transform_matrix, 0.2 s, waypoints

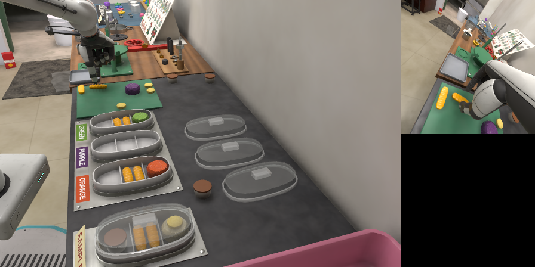R 283 500 58, 1 0 -100, -8 100 0, 19, tips 21 38 177, 21 95 178, 9 62 106, -14 57 94, -31 55 84. Base. Camera 666 -704 563, 1 84 -54, 100 -1 1
matrix: -0.997 -0.078 0.006 0.283 -0.078 0.997 0.001 0.500 -0.006 0.000 -1.000 0.058; gripper: 0.019; thumb: 0.021 0.038 0.177; index: 0.021 0.095 0.178; middle: 0.009 0.062 0.106; ring: -0.014 0.057 0.094; little: -0.031 0.055 0.084
base: 0.000 0.000 0.000

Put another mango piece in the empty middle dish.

matrix: -0.997 -0.077 0.003 0.283 -0.077 0.997 0.004 0.501 -0.004 0.003 -1.000 0.058; thumb: 0.021 0.038 0.176; index: 0.022 0.095 0.178; ring: -0.014 0.056 0.094; little: -0.030 0.055 0.084
